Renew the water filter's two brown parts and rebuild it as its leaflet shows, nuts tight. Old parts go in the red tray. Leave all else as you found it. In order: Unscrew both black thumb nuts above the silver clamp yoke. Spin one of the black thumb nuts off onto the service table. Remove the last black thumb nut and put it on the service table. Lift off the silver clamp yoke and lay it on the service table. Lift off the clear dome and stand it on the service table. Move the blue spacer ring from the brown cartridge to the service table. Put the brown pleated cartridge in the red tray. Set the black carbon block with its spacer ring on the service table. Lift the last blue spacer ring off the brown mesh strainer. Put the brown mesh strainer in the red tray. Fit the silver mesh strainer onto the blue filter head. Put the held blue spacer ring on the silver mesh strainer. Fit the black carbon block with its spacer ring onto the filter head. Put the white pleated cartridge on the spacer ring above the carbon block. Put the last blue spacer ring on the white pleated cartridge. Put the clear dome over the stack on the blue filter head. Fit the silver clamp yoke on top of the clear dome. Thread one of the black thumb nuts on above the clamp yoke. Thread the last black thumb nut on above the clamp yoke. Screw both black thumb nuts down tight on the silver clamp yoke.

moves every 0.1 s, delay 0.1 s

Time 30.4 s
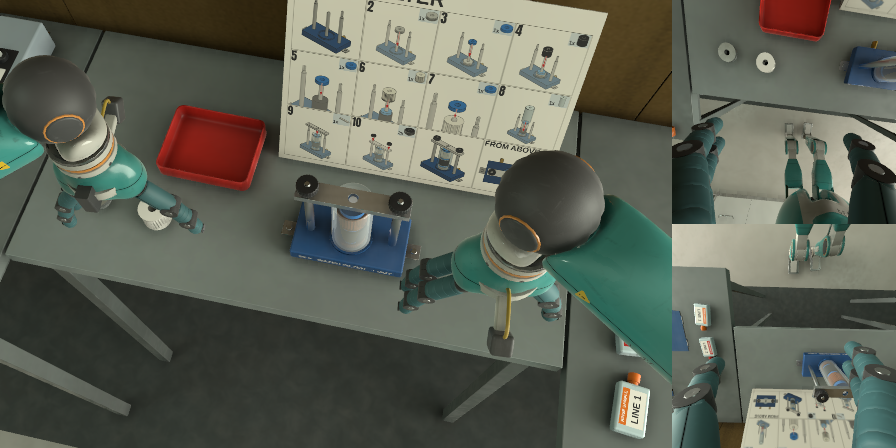C567 R539658292499600501401499514126t500425646i512574647m488574647e587615236 L443670322501600500599499486126t500575645i512426647m488426647e382626282

hold
B505499500
B517496500
B533492500
B546489499
B552487499
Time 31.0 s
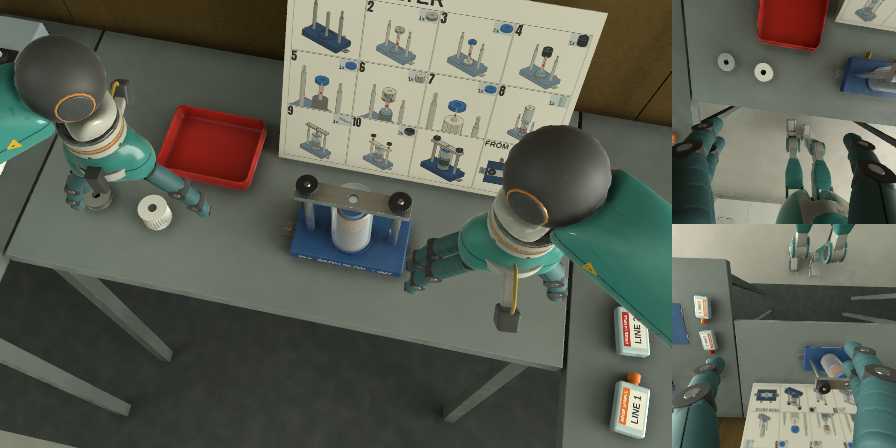C567 R542658300500600501401499514126t500425646i512574647m488574647e589615242 L446670330501600501599499486126t500575645i512426647m488426647e385626288

B550488500
B542490500
B528494500
B512497500
hold
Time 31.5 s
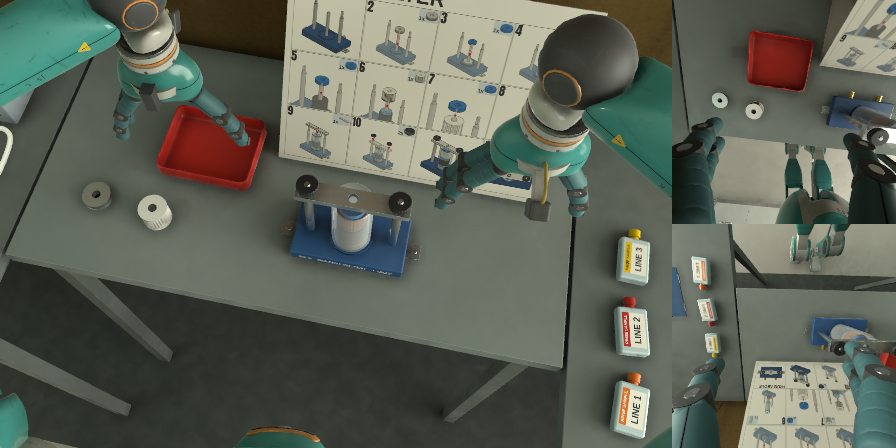C567 R551659323499600500401499515126t500425646i512574647m488574647e598615265 L456671353500600500599500486126t500575645i512426647m488426647e394626311

hold
hold
hold
hold
hold
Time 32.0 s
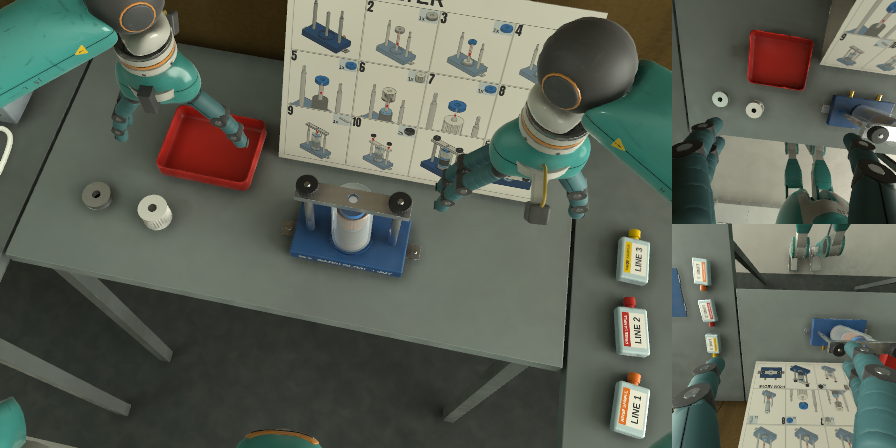C567 R550659322499600501401499515126t500425646i512574647m488574647e598615265 L455670352501600500599499486126t500575645i512426647m488426647e394626311

hold
hold
hold
hold
R499501500
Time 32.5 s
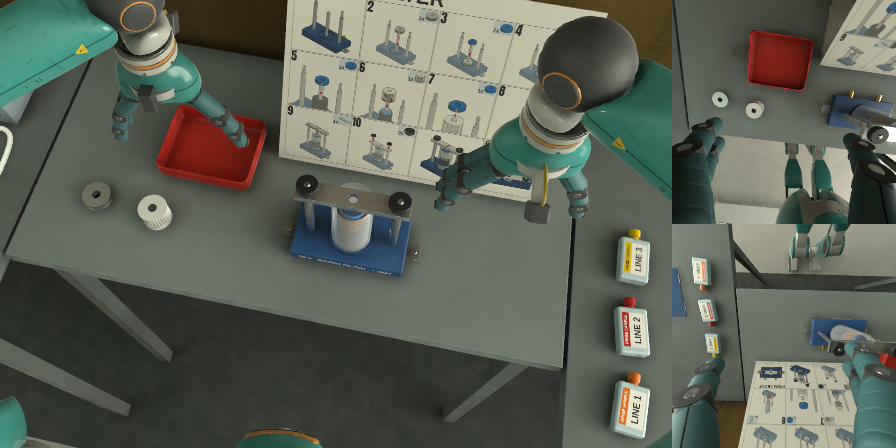C567 R550658322499600501401499515126t500425646i512574647m488574647e598615265 L455670352501600500599499486126t500575645i512426647m488426647e394626311

R497502499499501502500
R495505499499502504500
R492507499498503507500
R489509498497503509500e503503499
R486511498497505511500e503503498
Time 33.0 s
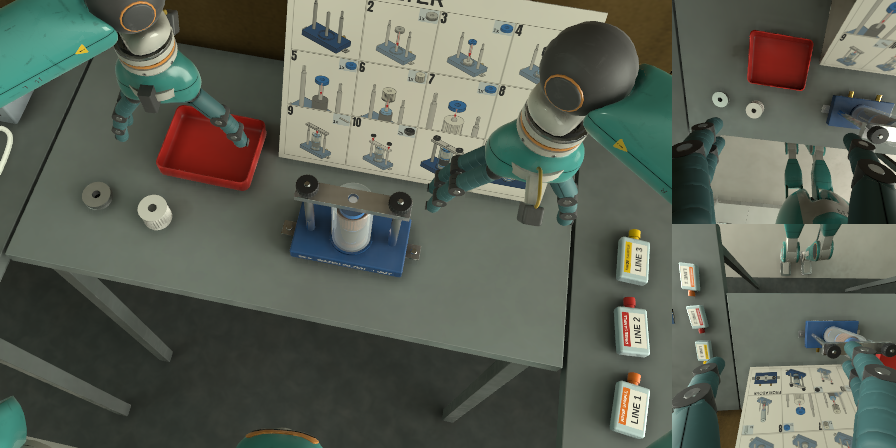C567 R547661321492600499402492518126t500425646i512574647m488574647e599616265 L455670352501600500599499486126t500575645i512426647m488426647e394626311

R483512497496507513500e504504498
R481512497494509515500e506506498
R479511497493510517500e507507497
R477512498493513519500e507508497
R476510499492516520500e508509496
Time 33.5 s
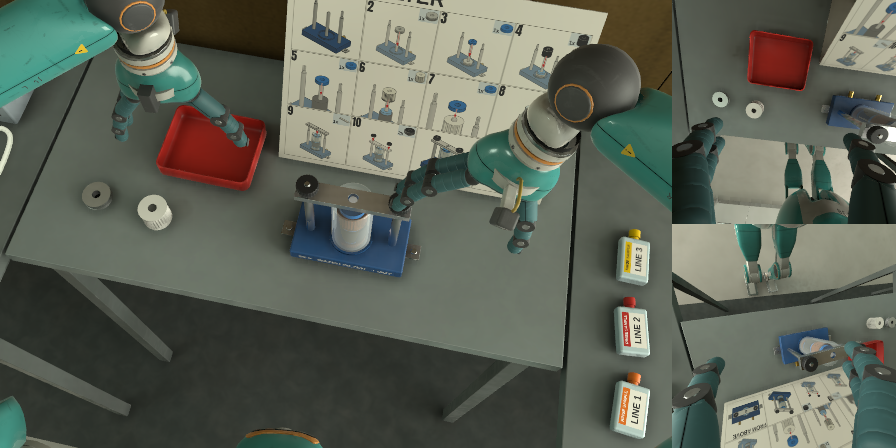C567 R537667320465593493411469534126t500425646i512574647m488574647e602619264 L455670352501600500599499486126t500575645i512426647m488426647e394626311

R476507502490518522500e509510496
R476506505488521523500e509511496
R479504510487524524500e509511495
R483502514485527524500e509510493
R488500519483530524500e510511492
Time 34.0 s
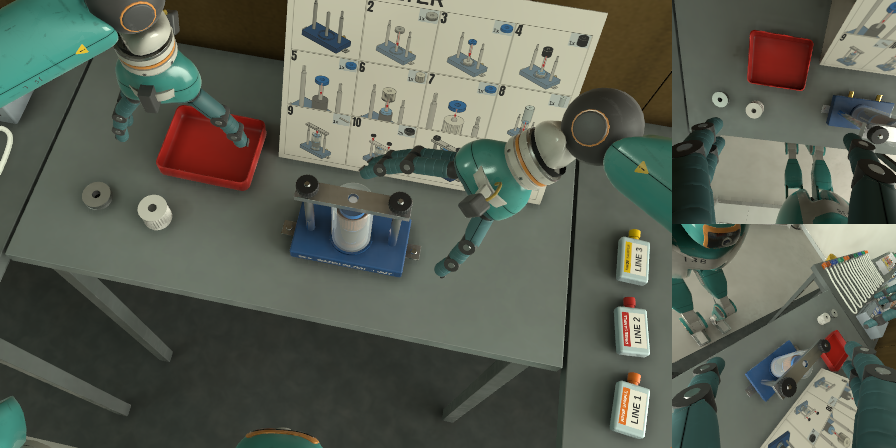C567 R524670323428569497450450571126t500425646i512574647m488574647e606624262 L455670352501600500599499486126t500575645i512426647m488426647e394626311

R493497525483533524500e511512490
R498492530484534524500e509509490
R501484533486533525500e508507490
R502471534490532524500e506503490
R502459531494529522500e504500490
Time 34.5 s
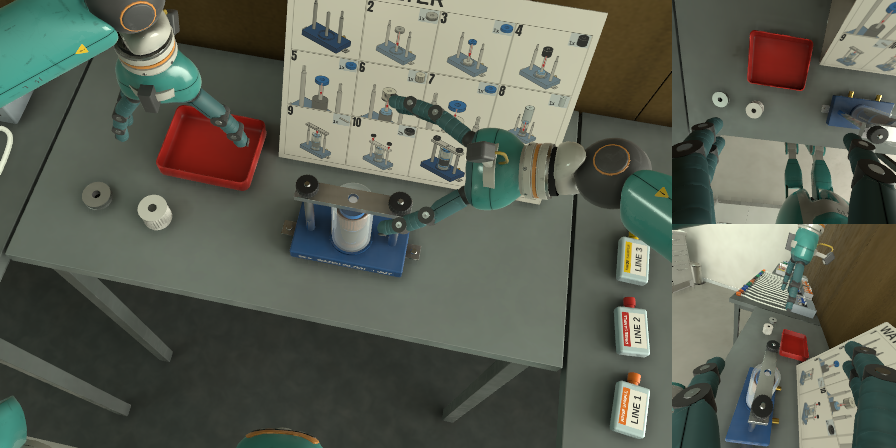C567 R521664339412534532521468592126t500425646i512574647m488574647e610629258 L455670352501600500599499486126t500575645i512426647m488426647e394626311

R502449526497527520500e503497489
R503445520497525519500e502494488
R505447513496523517500e501494489
R508457508494522514500e502495488
R510468504491521512500e501495490
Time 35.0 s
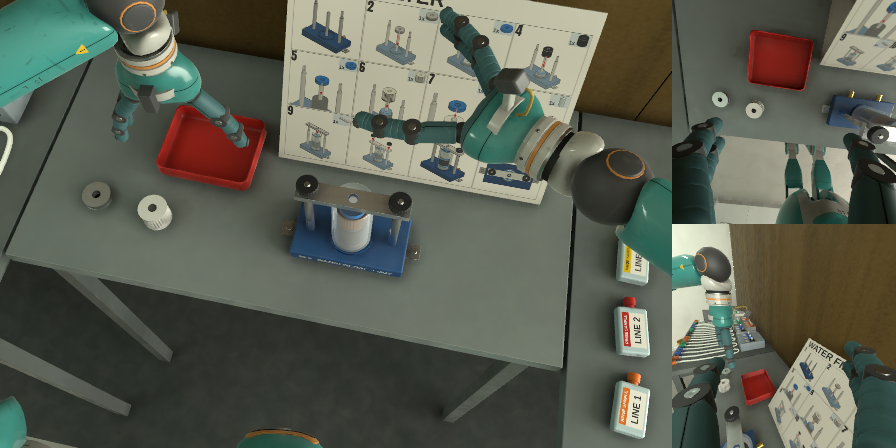C567 R524637351428510569568490572126t500425646i512574647m488574647e611626252 L455670352501600500599499486126t500575645i512426647m488426647e394626311

R510480503488520509500e500495494
R511494504484518506500e498496500
R509507507481515503500e495495507
R506516509479512500500e492494513
R501523508477510499500e490494518
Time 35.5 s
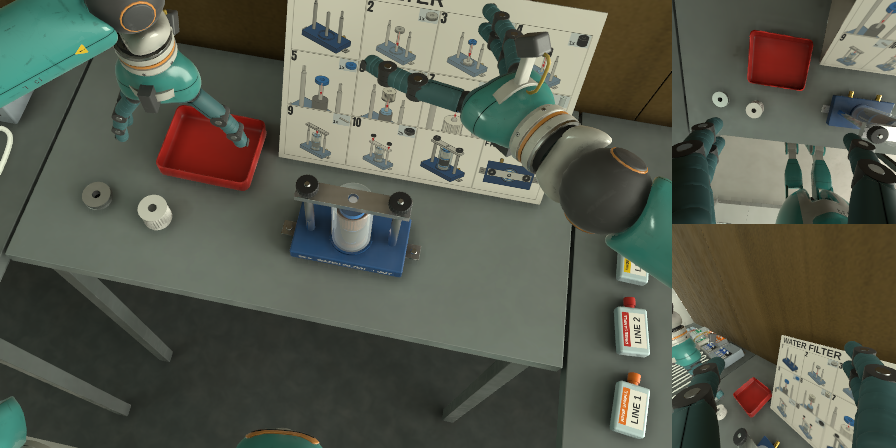C567 R530632354452524584588516545126t500425646i512574647m488574647e611624250 L455670352501600500599499486126t500575645i512426647m488426647e394626311

R496527503476507498500e489496521
R492529497475503497500e489497521
R488529491475500497500e489498521
R485528484474497497500e489500521
R485527478473495496500e488501521
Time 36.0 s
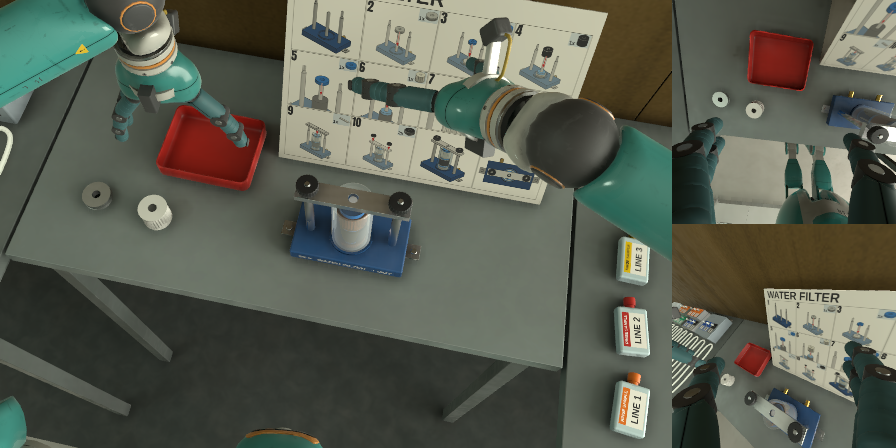C567 R526648352460561568591529528126t500425646i512574647m488574647e605622261 L455670352501600500599500486126t500575645i512426647m488426647e394626311

R489527473473493494500e489503520
R498525473476493492500e491504517
R509523477480494489500e494507514
R518521483484496487500e496507511
R524519487487497487500e498508509
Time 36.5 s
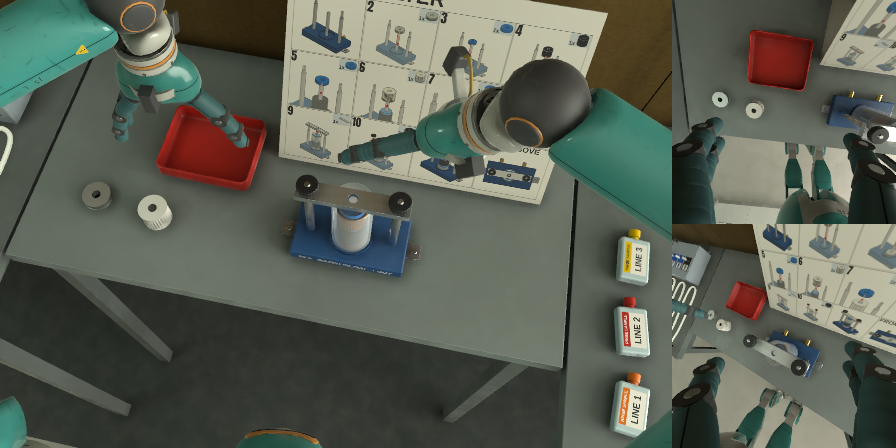C567 R525662338465589531593527526126t500425646i512574647m488574647e601624270 L455670352501600500599500486126t500575645i512426647m488426647e394626311

R527515489489498487500e499506506
R528515490490499487500e499507506
R526511491491499488500e500507505
R523509492492499489500e499505505
R521507493493500490500e499504504
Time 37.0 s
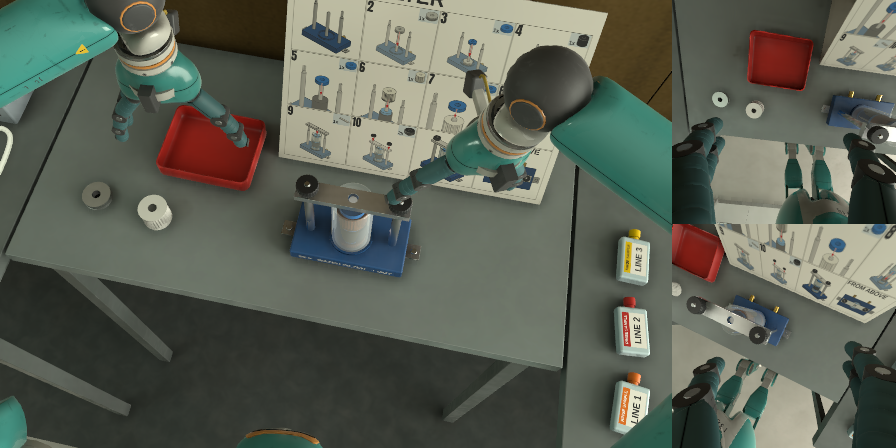C567 R539670332486598511596511525126t500425646i512574647m488574647e600628274 L455670352501600500599499486126t500575645i512426647m488426647e394626311

R518505493494500491500e499503503
R515504494495500493500e500503502
R512503495496499495500e500503502
R509502497497499496500
R505501498498500498500
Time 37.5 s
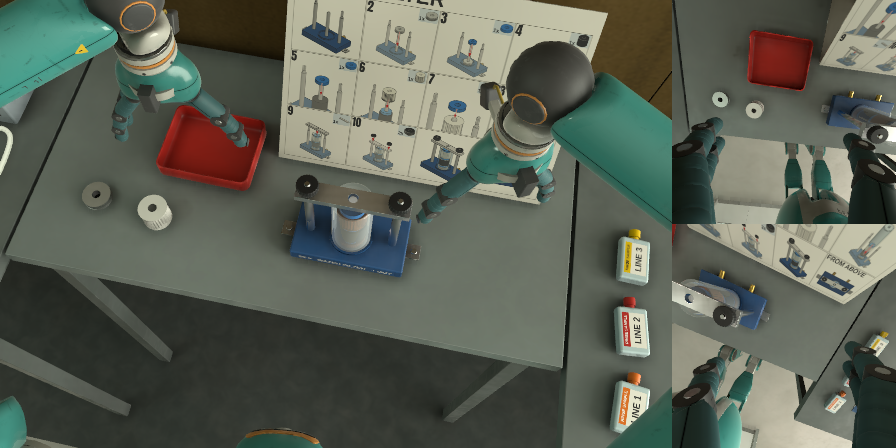C567 R548673328498600501597501525126t500425646i512574647m488574647e600629275 L455670352501600500599499486126t500575645i512426647m488426647e394626311

R502500499
hold
hold
R498500501500501499500t500504500i500496500m500496500 L503501499500506499500t500496500i500504500m500504500
R496500501499502499500t500512500i500488500m500488500 L506501499499513498500t500488500i500512500m500512500
R494501501499503500500 L508502498499515498500t500488500i500512500m500512500
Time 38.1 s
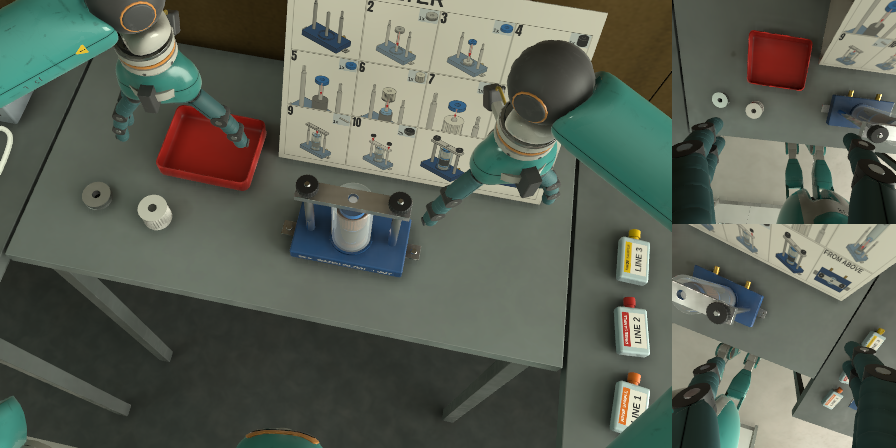C567 R549673328500600500597500525126t500426646i512573647m488573647e600629275 L456670352501600500598499483126t500574646i512427647m488427647e394626311

R494501501500503500500t500510499i500489499m500489499 L509502498500515498500t500490500i500511500m500511500
R494501501501503500500t500507500i500489500m500489500 L509502498500516498500t500493500i500511500m500511500
R494501501500503500500t500506500i500489500m500489500 L509502498500516497500t500495500i500511500m500511500
R494501502500503500500t500506500i500488500m500488500 L509502498500515497500t500495500i500511500m500511500
R494501502500503500500t500506500i500489500m500489500 L509502498500515497500t500494500i500511500m500511500
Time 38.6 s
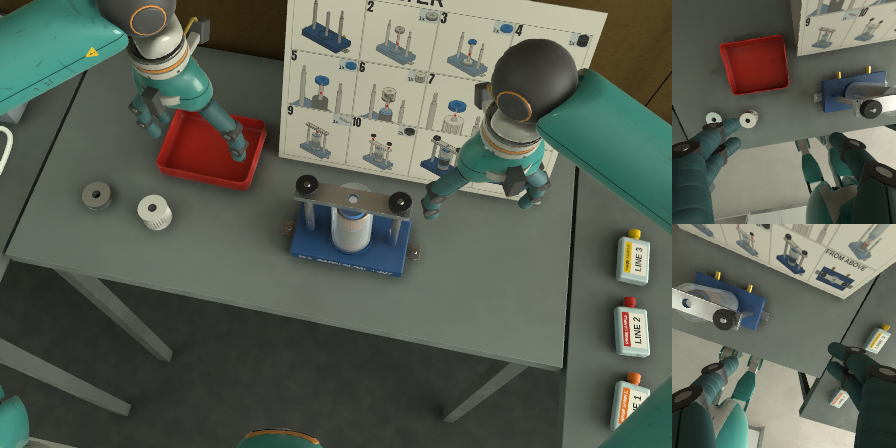C567 R546673328500600500598500519095t500442646i512554647m488554647e598629277 L460671350505600499589495455095t500558646i512446647m488446647e395628313

R494501501500503500500t500507500i500488500m500488500 L509501498501515497500t500492500i500511500m500511500
R494501501500503500500t500508500i500488500m500488500 L508501498501515498500t500492500i500511500m500511500
R494501501500503500500t500509500i500488500m500488500 L508502498501515498500t500491500i500512500m500512500
R494501501500503500500t500509500i500488500m500488500 L509502498501515497500t500491500i500512500m500512500e502500501
R494501501500503500500t500509500i500495500m500495500 L509502498501515497500t500491500i500505500m500505500
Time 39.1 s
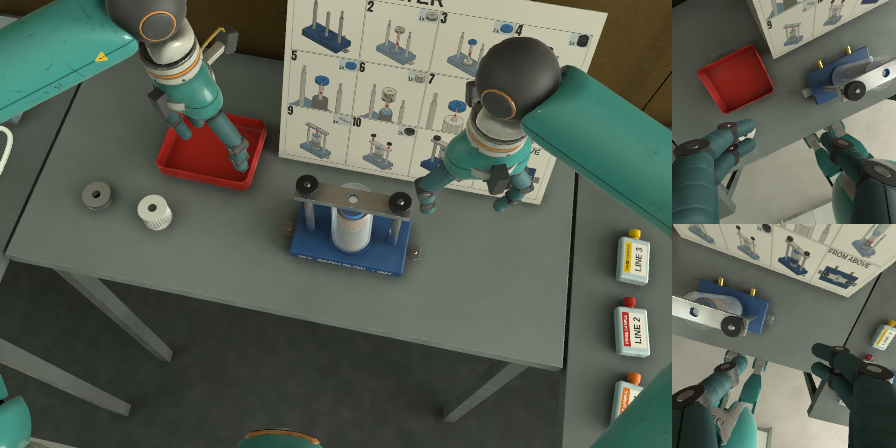C567 R542674329500600500599500514067t500452646i512536647m488536647e596629279 L465672349509600498573492432068t500548646i512463647m488463647e397630314

R494500501500503500500t500509500i500495500m500495500 L509502498501515497500t500491500i500506500m500506500
R494501502500503500500t500512500 L509503498501516497500t500489500
R494501502500503500500t500503499i500497499m500497499 L509502498501515498500t500499499i500502499m500502499
R494501501500503500500t500513497i500489497m500489497 L508501498502515498500t500491498i500508498m500508498
R494501501500503500500t500502500i500499500m500499500 L508501498502515497500t500496500i500501500m500501500
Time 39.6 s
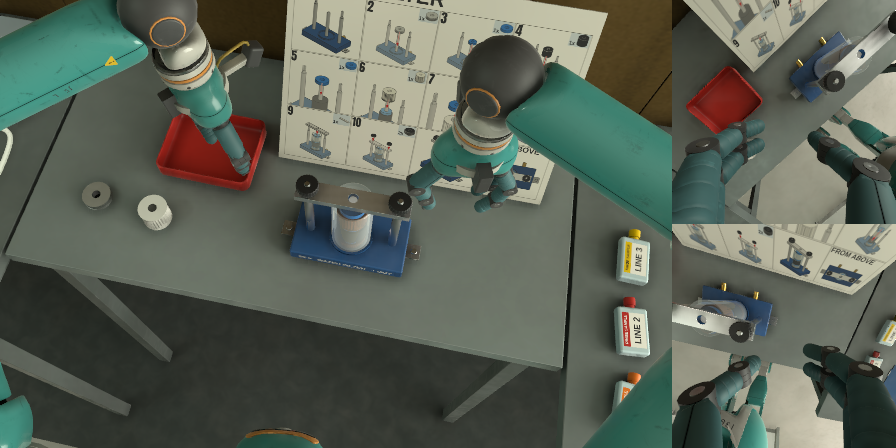C567 R539674330500600500600500508045t500466646i512528647m488528647e594628281 L470673348513599497550491414046t500535646i512471647m488471647e398632316

R494501501500503500500t500512498i500493499m500493499 L509502497502515497500t500495500
R494501502500503500500t500499501i500505501m500505501 L509502497502515497500t500495499i500502500m500502500
R495501502500503500500 L509502498502515498500t500499500i500498500m500498500
R494501501500502500500i500505501m500505501 L509502498502515498500
R494501501500502500500 L509502498502515497500
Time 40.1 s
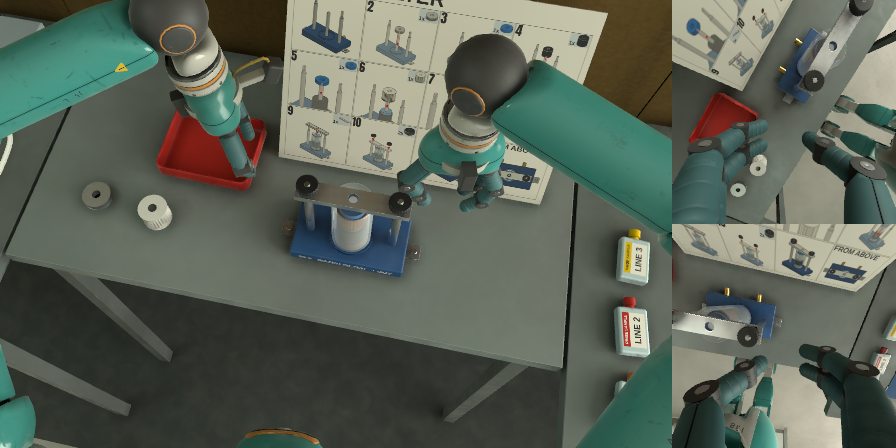C567 R536675331501600499600499502036t500473645i512526646m488526646e592628283 L475674347517598497524492403037t500528645i512474646m488474646e400634317

R494501501500503500500 L508502498502515497500i500499500m500499500
R494501501500503500500 L508502498502515497500
R494500501500503500500 L509502498503515497500
R494500501500503500500 L509502498503515498500e504500501
R494501502500503500500 L509502498503515498500
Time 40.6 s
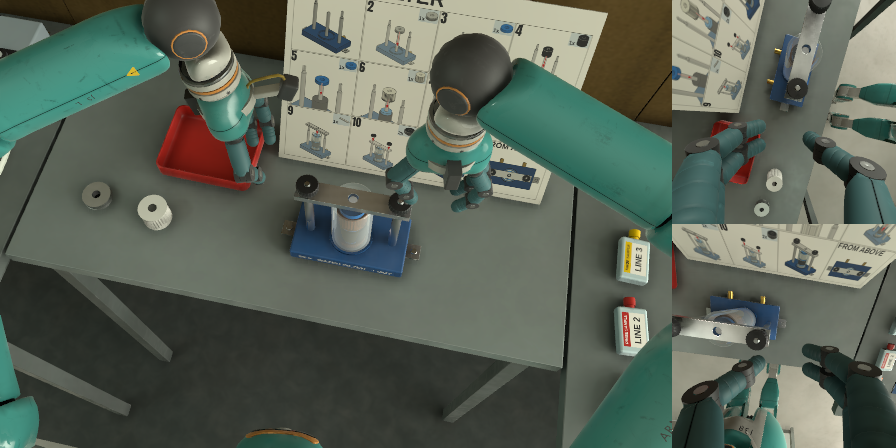C567 R533675331501600499600499497040t500471645i512528647m488528647e590628285 L479675346521598496495496400040t500529645i512472646m488472646e401636318

R495501502500503500500 L509501498503514498500
R495501501500503500500 L509502498503514498500
R494501501500503500500 L509502498503515498500
R494501501500503500500 L508502498503515497500
R494500502501503500500 L508501498503515497500
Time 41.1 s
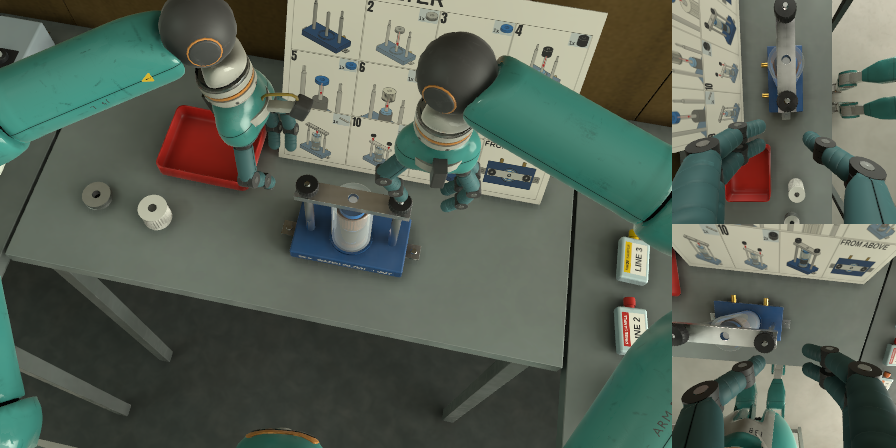C567 R530676332501600499600499492040t500471645i512528647m488528647e588628287 L484676344523597495468503405040t500529645i512472646m488472646e404638320

R494500501501503500500 L509502498503515498500
R494501501500503500500 L509502498504515499500
R494502501 L509502498504514499500
R494501501500503501500 L509502497504514499500
R494501501500503500500 L509502498504515499500
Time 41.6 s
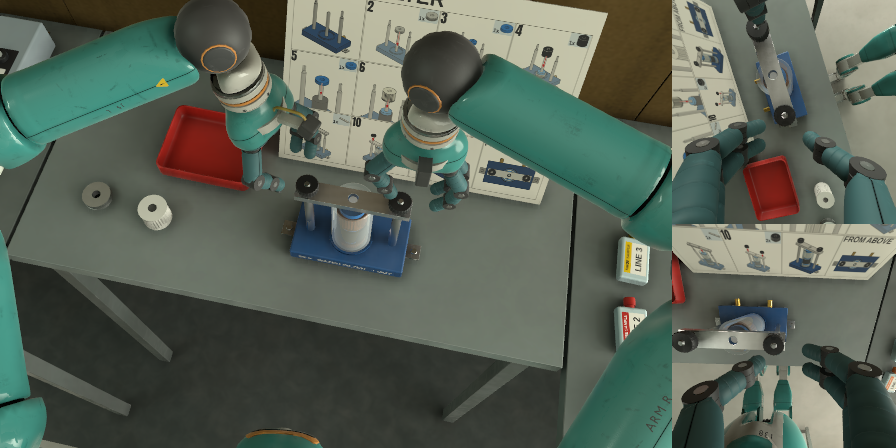C567 R526676333501600500599499487040t500471645i512528647m488528647e585628288 L489677343525597495444510418040t500529645i512472646m488472646e407640321

R495501501500503500500 L507501498504515499500
R495501502500503500500 L506501499503514499500
R497500501 L504501499502509500500
hold
hold
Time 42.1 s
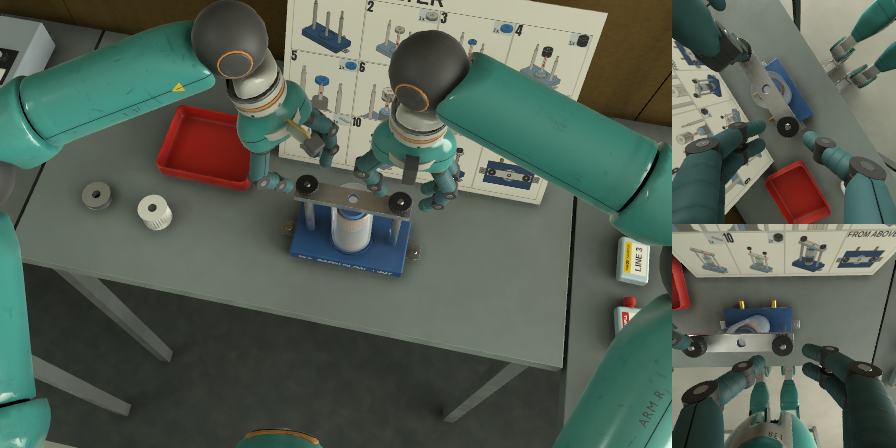C567 R524676334500600500598500481040t500471645i512528647m488528647e584628289 L492677342525597494426515435040t500529645i512472646m488472646e410641322

hold
hold
R499505502500499500500 L501506497501506499500
R498510504 L502512495502511499500e496505500
R499516503500499500500 L501515497502509499500t500495499i500503499m500503499
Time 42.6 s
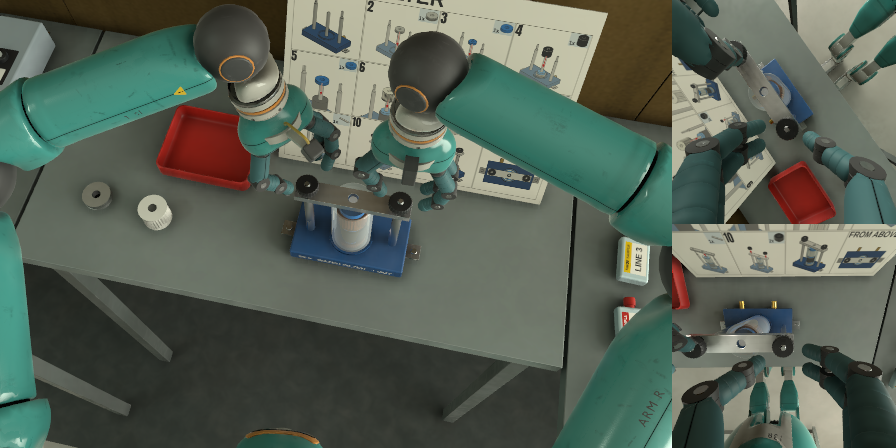C567 R524678334500600500598500482040t500471645i512528647m488528647e584628290 L493679341525597494422517439040t500529645i512472646m488472646e410642322

R500519501t500504500i500496500m500496500 L500512499t500498500i500501500m500501500
R500517500t500512500i500489500m500489500 Lt500494499i500504500m500504500
R500510500t500508499i500494499m500494499 L500502500t500501501i500499501m500499501
R500505500t500502500i500498500m500498500 Li500500501m500500501
Rt500502500i500498500m500498500 Li500499500m500499500
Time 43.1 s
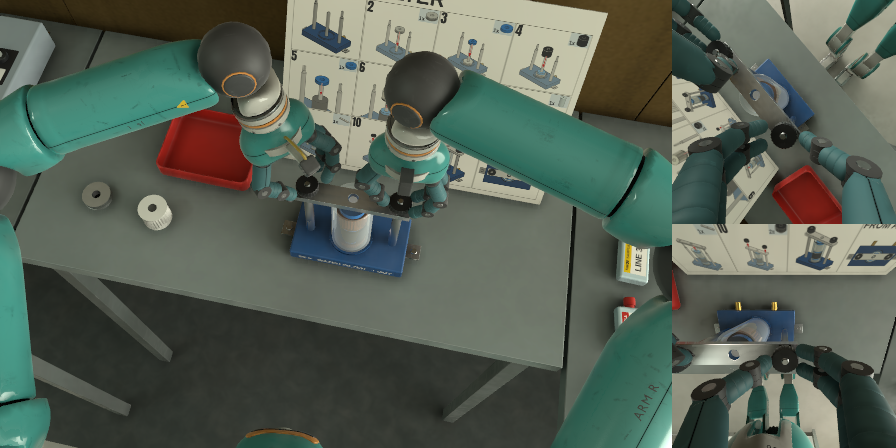C567 R523685335500600500599500483025t500479645i512521646m488520646e584631291 L493683341526596494419518444035t500526645i512474647m488474647e409644323

Rt500515495i500489497m500489497 Lt500501500
R500500500t500526488i500479492m500480492
Rt500531484i500476490m500477490
Rt500529485m500479491
hold
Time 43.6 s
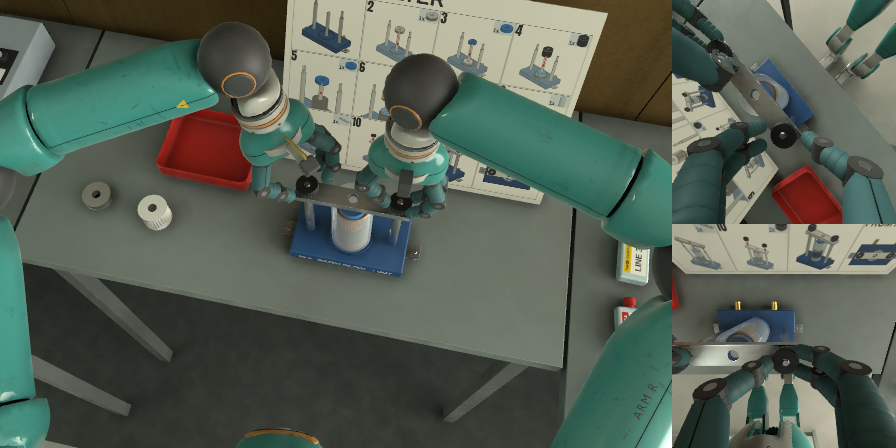C567 R523686335500600500599500483019t500481644i512519646m488517645e584632291 L493683341526596494419518444037t500527646i512474646m488474646e409644323

hold
R501499500500477501500m500480492e500500500
R501499500500454501500
R501499499500445500500
R500499500500444500500
R500499500500444500500t500527486i500478491m500481492e500505502
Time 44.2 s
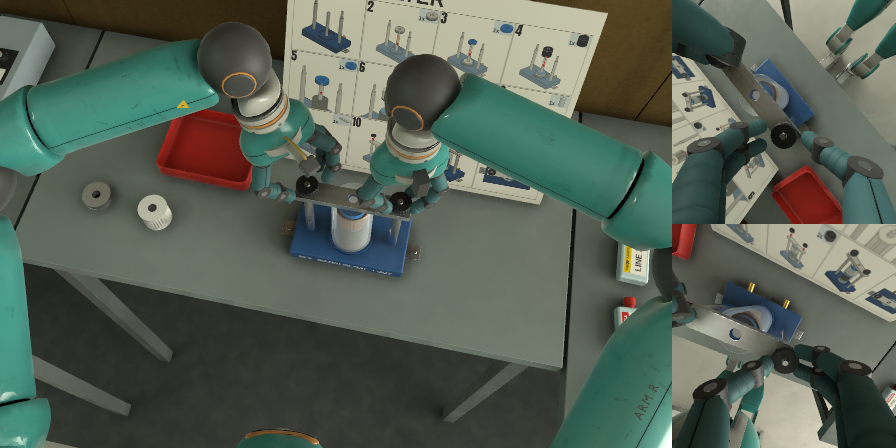C567 R523685334500600500594500535019t500481644i512518646m488517645e585633291 L493683341526596494419518444037t500527646i512474646m488474646e409644323

R500499500500448501500
R500499500500467501500
R500499500500487500500t500522490i500482493m500485494
hold
Rt500519492i500484494m500487495
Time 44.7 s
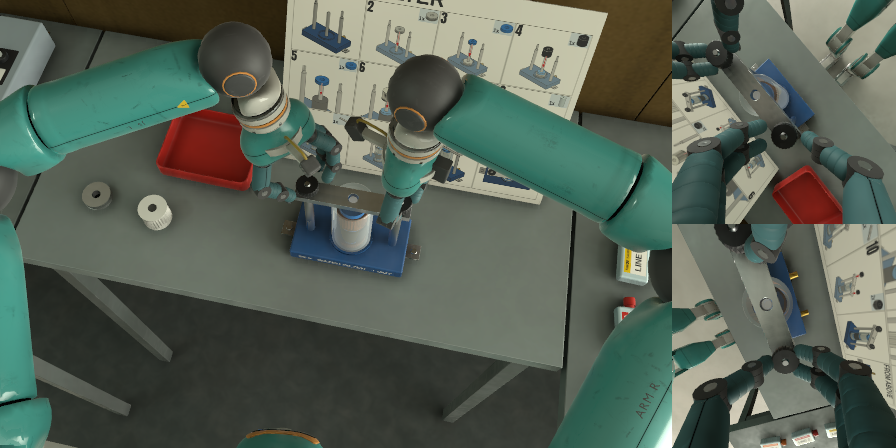C567 R524685334500600500548500588019t500481644i512519646m488517645e585636292 L493683341526596494419518444037t500527646i512474646m488474646e409644323

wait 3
R499499499
hold
hold
R499499499500477500500t500523490i500481493m500484494
R499499499500454500500t500526488i500479492m500482493
R500499500500444500500t500527487i500478491m500480492e500506502
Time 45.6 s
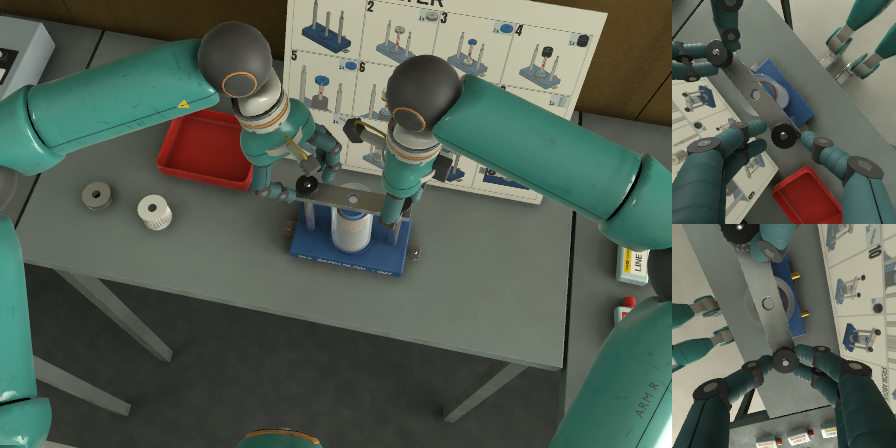C567 R524685334500600500537500593020t500481645i512519646m488517646e585636292 L493683341526596494419518444037t500527646i512474646m488474646e409644323

R500499500500443500500t500526487m500480492
R499499500500443500500t500525488m500481492
R499499500499444500500t500522490i500480492m500484494
R499499499499443500500t500524489i500479492m500482493e499504502
R499499499500444500500
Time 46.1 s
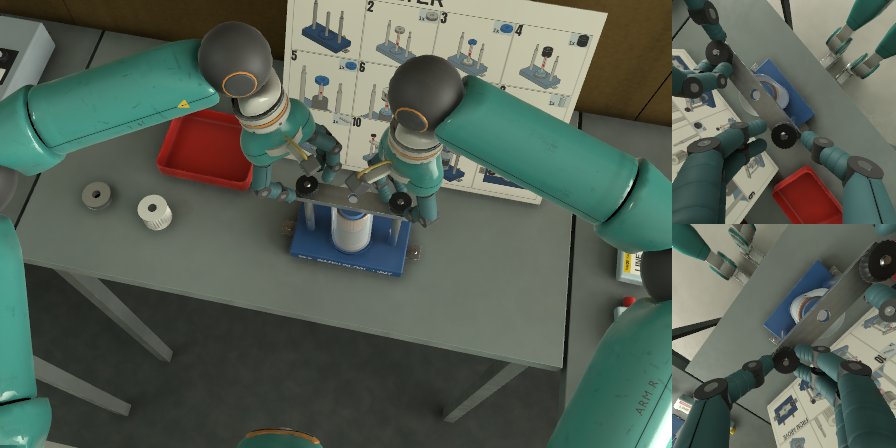C567 R524685335500600500440500580019t500482645i512519646m488517646e586641293 L493683341526596494419518444037t500527646i512474646m488474646e409644323

R499499499501444501500
R499499499501443503500
R500499499501443503500e504507499 L500500499500500502500
R500499499502444503500 L500501499501500503500
R499499498504444503500t500523489i500480492m500483493 L500501499501500503500
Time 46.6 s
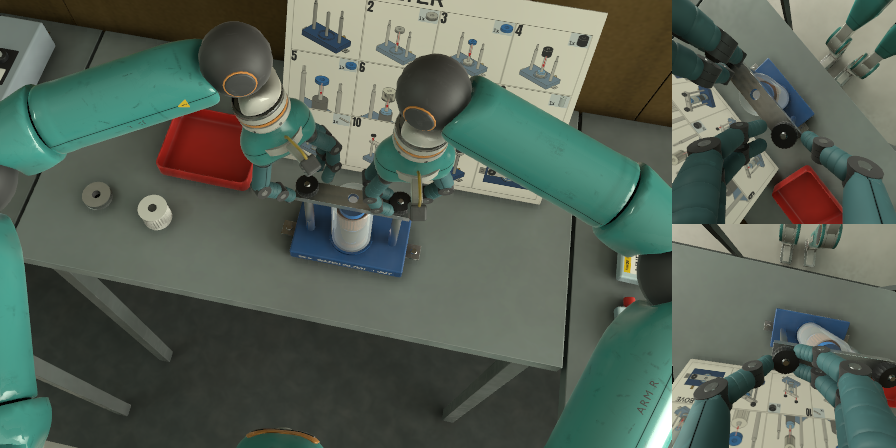C567 R524685335497600501401497489019t500482645i512519646m488517646e587644294 L493683341525597494419517444037t500527646i512474646m488474646e409644323

R500499498505444503500 L500502499501500504500
R500499498505443502500e505506498 L501500500501500504500
R500499498505443502500t500522490i500481493m500484494 L501501499501500504500
R500499498506444501500 L500501499501500504500
R500499499506444501500 L500500500501500504500
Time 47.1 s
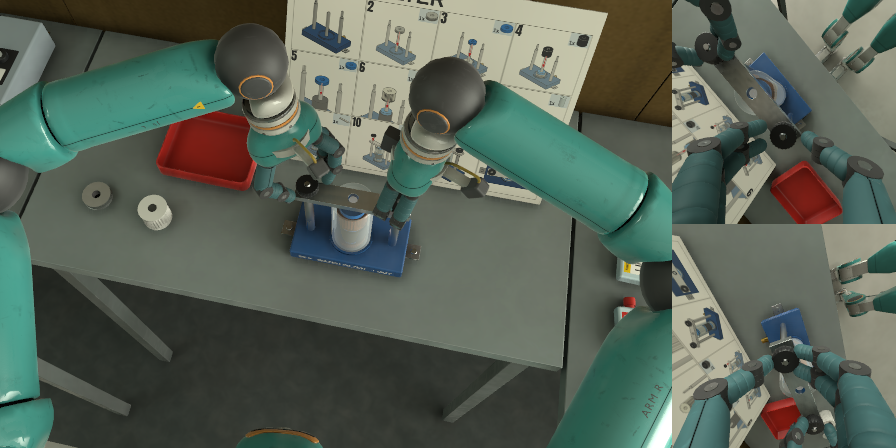C567 R524685335490599503459498409020t500481645i512519646m488517646e589649293 L493684341518598496418513444037t500527646i512474646m488474646e413643323

R500499499506444500500i500482493e501505500 L500501500501500503500
R500499499507444499500t500517493i500486495m500489496 L501501499501500503500
R500499499507444499500t500506498i500495499m500496499
R500499499507448500500t500499500i500501500m500501500 L501500500500500502500t500496500i500504500m500504500
R500497500507467507500t500499499i500502500m500502500 L500500500501499507500t500495500i500510500m500510500
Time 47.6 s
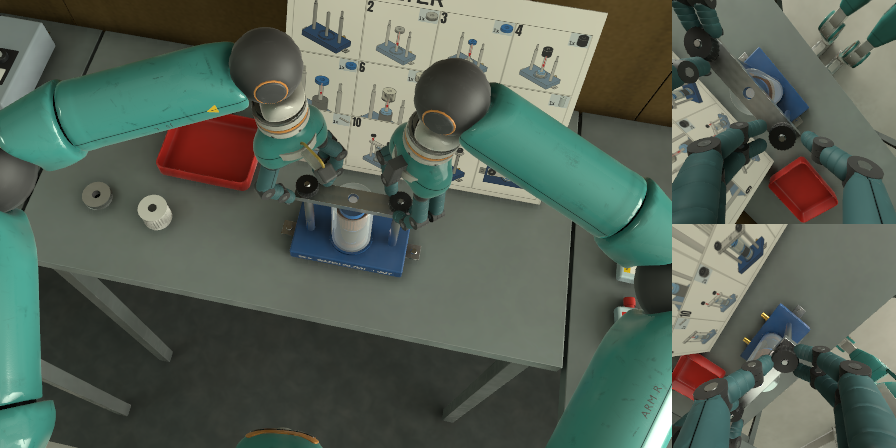C567 R524685335488599502557509418021t500480645i512519646m488517646e589652294 L493685341512599497417509444037t500527646i512474646m488474646e416641323

R501495500505491513500t500498499i500503500m500504500e520507486 L501500500503498512500t500495500i500505500m500505500
R502496500498521511500t500496500i500503500m500504500e516501488 L502500500502499509500t500495500i500505500m500505500
R501498500491543506500i500503500m500505500e508496493 Lt500495500i500499500m500504500
R499500501487552504500t500497500 Lt500493497i500506498m500506498
R500501501486554503500t500498500i500501500 L499500500t500482492i500515495m500514495
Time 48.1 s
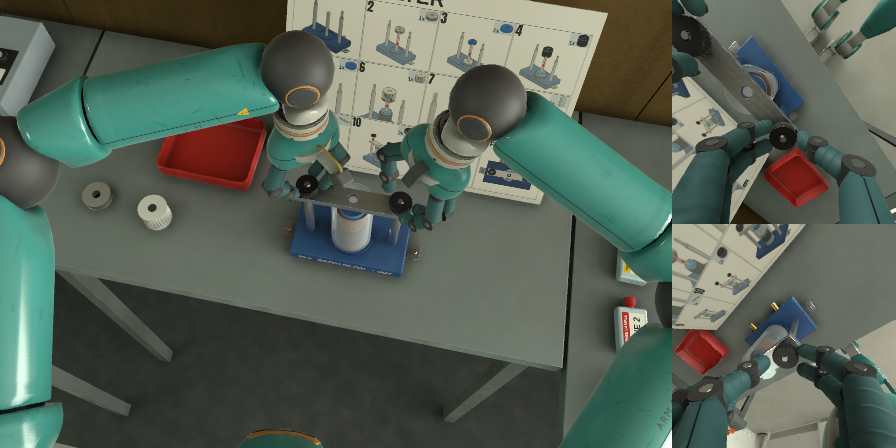C567 R524683335475597506553519417030t500476645i512524646m488522646e595654290 L493685341500600500418500443024t500521646i512480647m488481647e422639323

R502501500485555503500 Lt500474486i500523490m500522490
R501500500486555503500e502491497 L500499500500496500500t500476488i500522491m500521491
R500500500486555503500 L500499500500478500500t500475488i500522491
R500499499486554503500 L500499500501458500500m500521492
R501500499486554503500 L500499500501447501500e500489497
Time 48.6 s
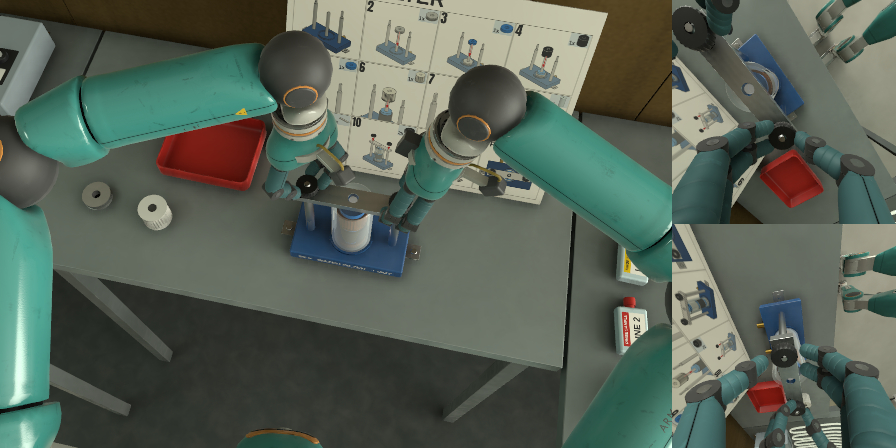C567 R524684335475597506457494410034t500474645i512525646m488525647e596651288 L493685341501600500426500433019t500518644i512482646m488483646e422639323

R501500499486554503500e502493497 L500499500500444500500
R500500499485555503500 L500499500500443500500
R500499500487551503500 L500499501500448500500
R500501500492533502500 L500499501500467500500
Re501496498 L500499501500487500500t500476489i500520492m500519492
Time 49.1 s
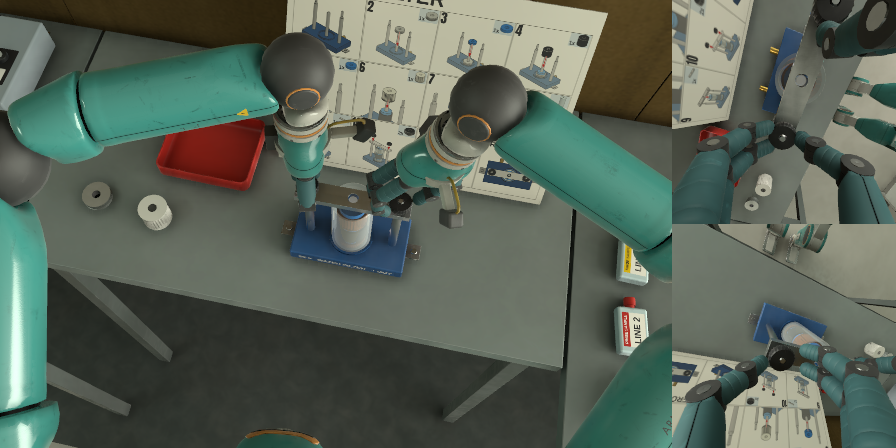C567 R524683334475597506404476489034t500474645i512525646m488525647e596648287 L494685340500600500515500401019t500519645i512482646m488483646e422634322

hold
R500499500500500500500 Lt500477489
R500500500 Li500519492m500518492
R500500500499503500500 L499499501501497500500i500519493
R500500500494522501500 L500499501501478500500
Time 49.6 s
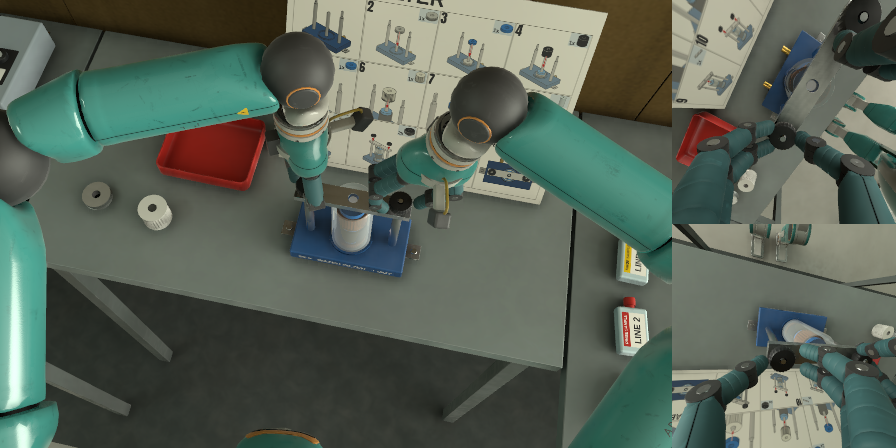C567 R524683334475597506403475501034t500474645i512525646m488525647e596647287 L494685340500600500526500403019t500519645i512482646m488483646e422634322

R500500500489542503500 L500499501500457500500
R500500500486552503500e501492497 L500499502500446500500e502489496
R499500499486554503500 L500499502501444500500
R499500500486555502500 L499499502501443500500
R499501500486555500500 L499499502500443500500t500477490i500517493m500517493
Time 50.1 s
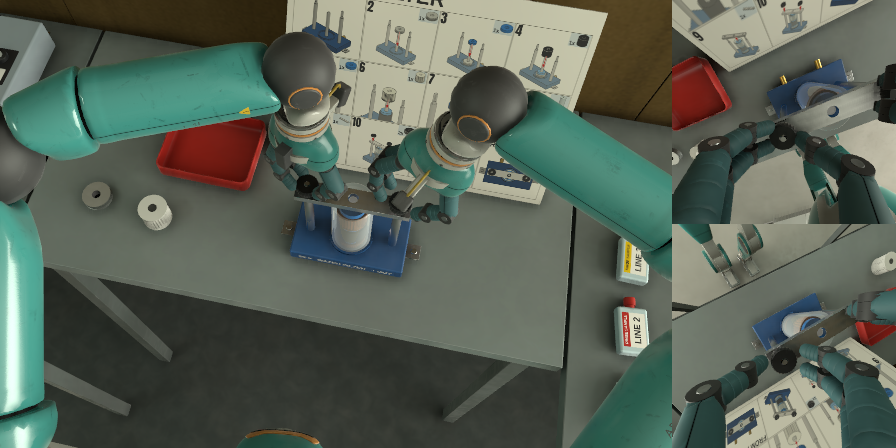C567 R524683334475597506430478567034t500474645i512525646m488525647e596644286 L494685340500600500584500445019t500519645i512483646m488483646e422630320

R499502500486555499500e495488501 L499499503500443500500
R498502500487555499500 L499499503501443500500
R498501500488555499500 L498499503500443499500
R498502501489555499500 L498499503499444498500e497490495
R499501501489556498500 L497499503498444497500
